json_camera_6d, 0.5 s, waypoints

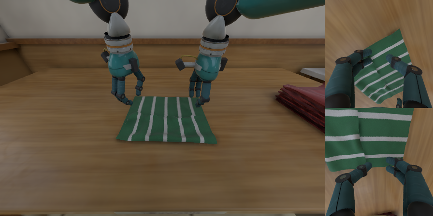R 117 -33 371, -1 69 72, -2 -72 69, 31, tips 0 -25 145, 12 24 147, -12 24 146. L -101 -42 374, 0 69 72, 56 -60 57, 32, tips 0 25 145, 12 -24 147, -12 -24 146. Base. Head 0 38. Camera 1058, 0 -79 -62
{"right": {"position": [0.117, -0.033, 0.371], "rotation": [-1.000, 0.011, -0.021, -0.022, -0.723, 0.690], "gripper": 0.031, "thumb": [0.000, -0.025, 0.145], "index": [0.012, 0.024, 0.147], "middle": [-0.012, 0.024, 0.146]}, "left": {"position": [-0.101, -0.042, 0.374], "rotation": [-0.831, -0.401, 0.385, 0.556, -0.602, 0.574], "gripper": 0.032, "thumb": [0.000, 0.025, 0.145], "index": [0.012, -0.024, 0.147], "middle": [-0.012, -0.024, 0.146]}, "base": [0.000, 0.000, 0.000], "head": [-0.001, 0.664]}

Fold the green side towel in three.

{"right": {"position": [0.117, -0.047, 0.385], "rotation": [-1.000, 0.011, -0.023, -0.024, -0.698, 0.716], "gripper": 0.031, "thumb": [0.000, -0.025, 0.145], "index": [0.012, 0.024, 0.147], "middle": [-0.012, 0.024, 0.146]}, "left": {"position": [-0.100, -0.056, 0.386], "rotation": [-0.403, -0.636, 0.659, 0.915, -0.284, 0.285], "gripper": 0.032, "thumb": [0.000, 0.026, 0.145], "index": [0.012, -0.024, 0.147], "middle": [-0.012, -0.024, 0.146]}, "base": [0.000, 0.000, 0.000], "head": [-0.001, 0.663]}
